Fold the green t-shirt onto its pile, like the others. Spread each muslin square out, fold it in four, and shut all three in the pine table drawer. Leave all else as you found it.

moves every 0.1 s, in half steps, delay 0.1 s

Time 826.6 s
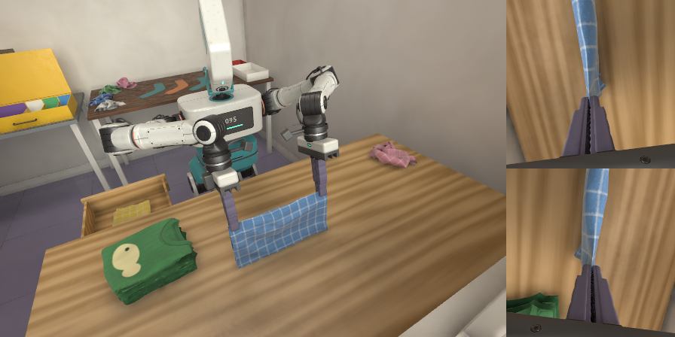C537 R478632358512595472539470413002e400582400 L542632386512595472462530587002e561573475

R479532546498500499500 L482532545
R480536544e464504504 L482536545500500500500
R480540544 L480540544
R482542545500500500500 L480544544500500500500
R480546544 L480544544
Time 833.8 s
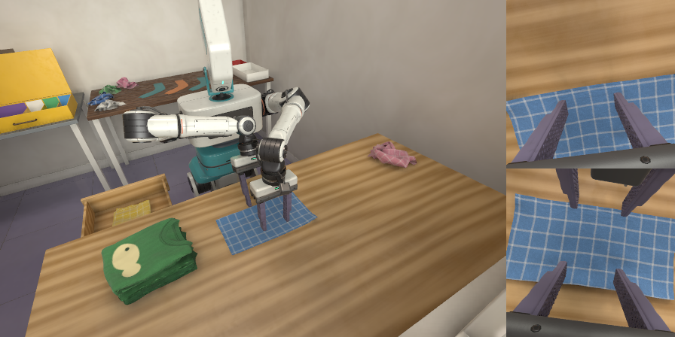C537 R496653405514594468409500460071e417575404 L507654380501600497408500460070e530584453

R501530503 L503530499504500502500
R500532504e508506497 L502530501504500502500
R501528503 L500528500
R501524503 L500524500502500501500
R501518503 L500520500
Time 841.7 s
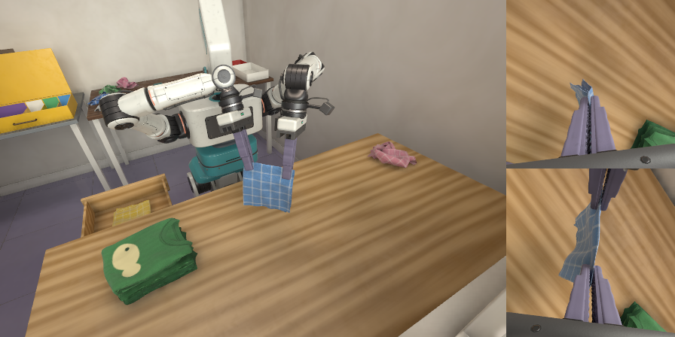C537 R491612397522590464464473411005e403566409 L517613386490596475464473411003e546561474

R514490476493476501500 L521490497495476502500
R514490473495476502500 L520490497495476502500
R514492471495476502500 L521492495493476501500
R516492472493476501500 L521490495493476501500
R518492473494478499500 L519492494495478502500
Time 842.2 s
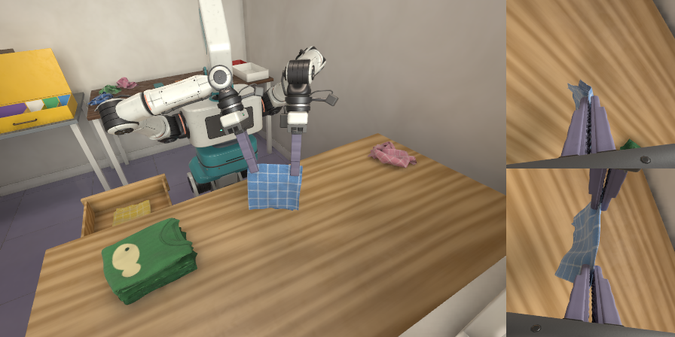C537 R495609390529589464486467407005e403569407 L522611386495594467486467407003e548558479

R516494472494480499500 L520494492496480500500
R517494471494480499500 L518494491494480499500
R518494473496482500500 L516494490494480499500
R517496475496482500500 L517496493496482500500
R517498475494482499500 L515498492496484500500
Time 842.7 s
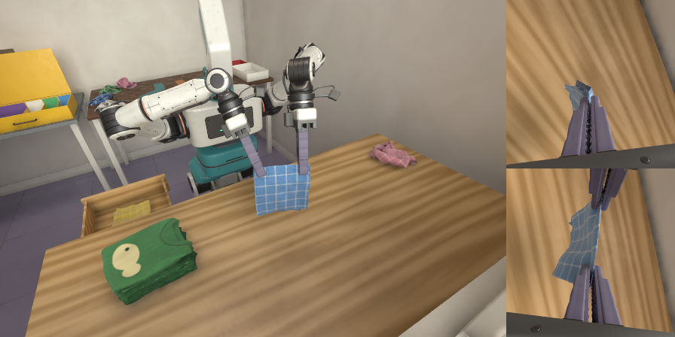C537 R499608383536587466504462407005e404572405 L527609383502592462505462408003e547556481

R515498474496484500500 L513498491496484498500
R514498476496486498500 L513498491496484498500
R515498479496488498500 L513498491496486498500
R514498480496488498500 L511498492497488501500
R513500484496490498500 L511500492497490501500
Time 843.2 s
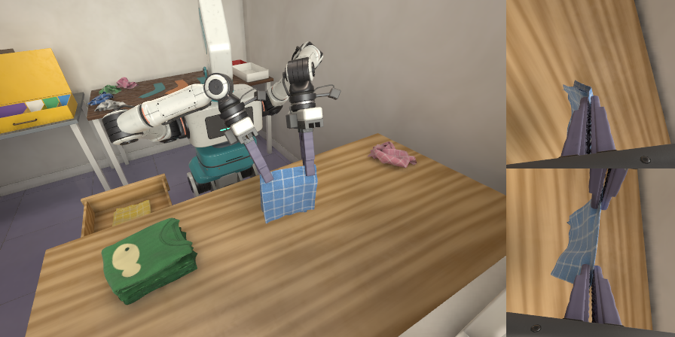C537 R504607376541586469518459411005e405575403 L531608381508591459518459411003e545555481

R507500490498494499500 L507502495498494499500
hold
hold
hold
hold
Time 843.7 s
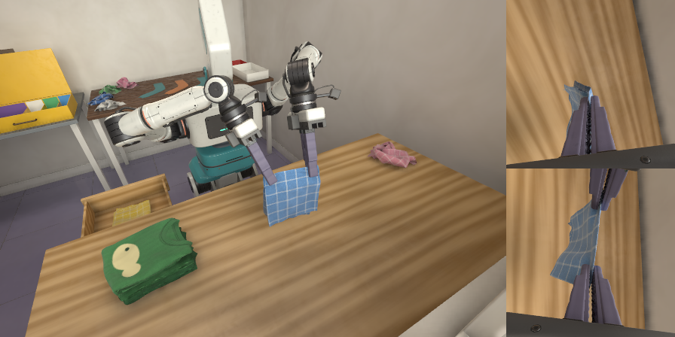C537 R505607374543585470522457412005e406576403 L533608380511590459522457412003e545555480

hold
hold
hold
hold
hold
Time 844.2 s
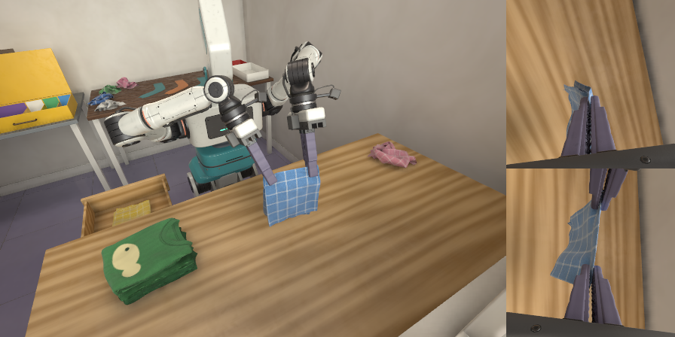C537 R505607374543585470522457412005e406576403 L533608380510590459522457412003e545555480

hold
hold
hold
hold
hold
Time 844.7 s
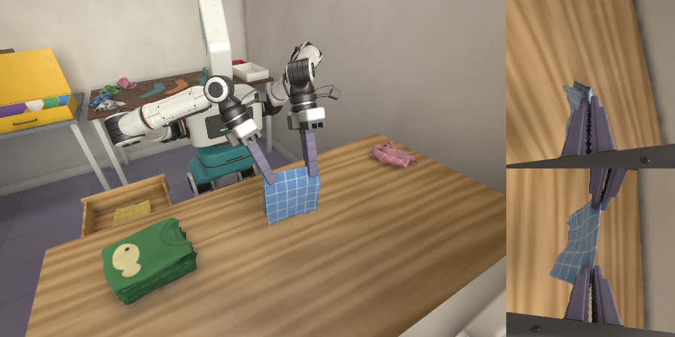C537 R505607374543585470522457412005e406576403 L533608380510590459522457412003e545555480

hold
hold
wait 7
B500500497
B500500491
B500500483
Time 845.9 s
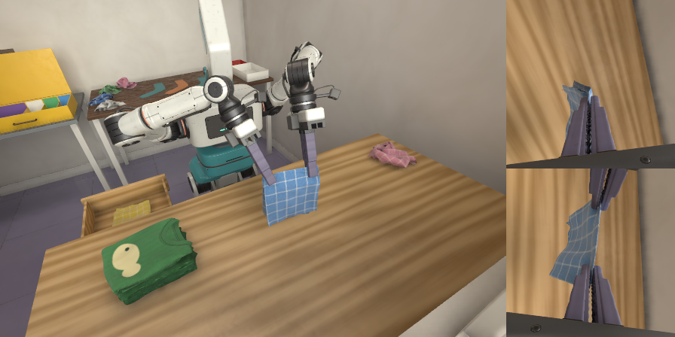C537 R505607373543585469521457412005e406576403 L532608380510590459521457412003e544555480

B500500476
R498500499 L498500499 B500500468
B500500461
B500500454
R498500499 L497500501 B500500448
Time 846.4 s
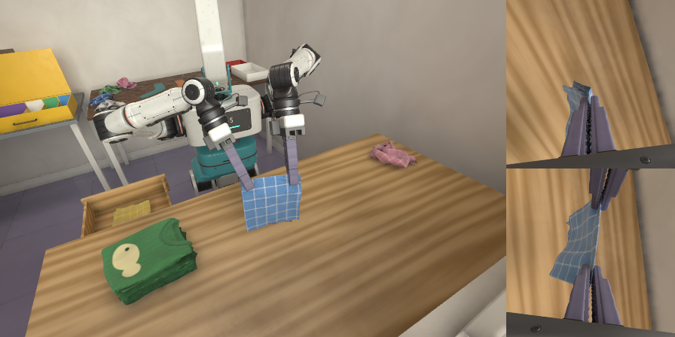C537 R488607368539585464511457410005e395576408 L516608371505590458511457410003e541555471

B500500443
L498500499 B500500438
B500500433
R497500501 L498500499 B500500428
B500500424
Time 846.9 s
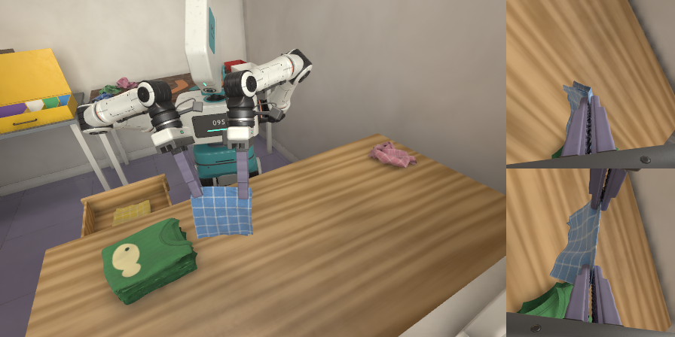C537 R454607365530585456490457410005e374576424 L482608361495591458490458410003e530555453

B500500421
B500500420
B500500418
B500500417
B500500417
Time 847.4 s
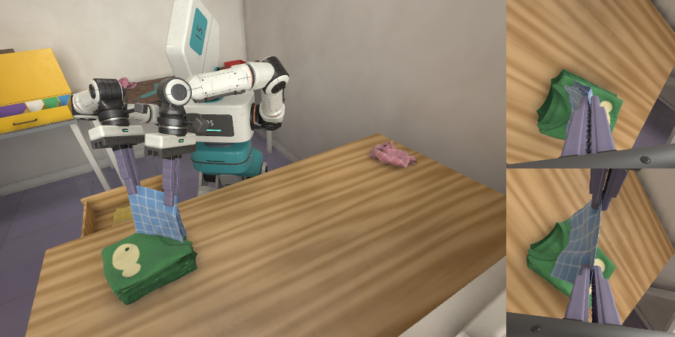C537 R410607372515585449463457417005e352576453 L436608360483591461463458417003e509555433

B500500418
B500500419
R500500500502502501500 B500500421
B500500424
B500500427
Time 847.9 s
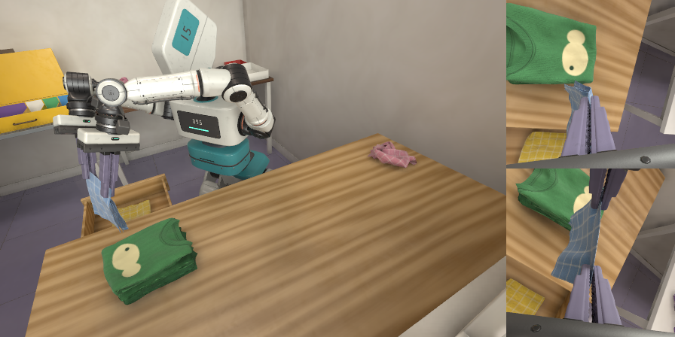C537 R370607392499585448439458433005e340576487 L391608373472591468440458433003e483555420

B500500431
B500500436
B500500441
R503500499 B500500447
B500500453
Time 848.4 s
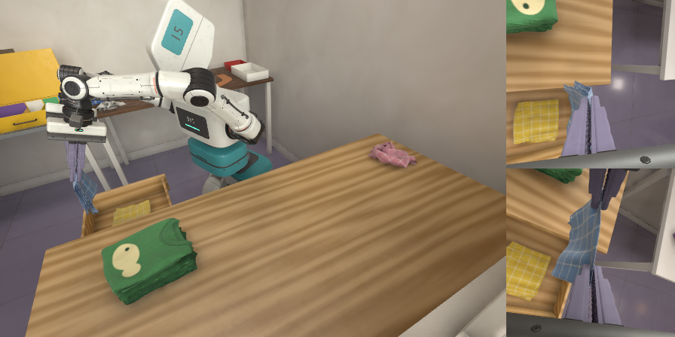C537 R344607416486585450424458450005e338576517 L359608393465591476425457449003e460555416

R501500498 L503500499 B500500459
B500500466
B500500474
R501500498500498500500 B500500481
L501500498 B500500488
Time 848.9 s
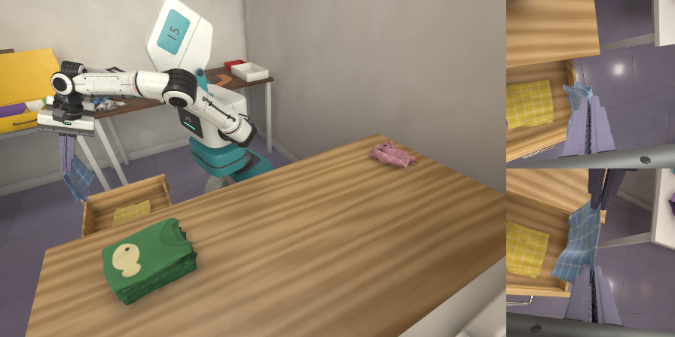C537 R333607432479585452419458460005e340576534 L345608406462590481419457460003e446555416

R501500498
L501500498
hold
hold
hold
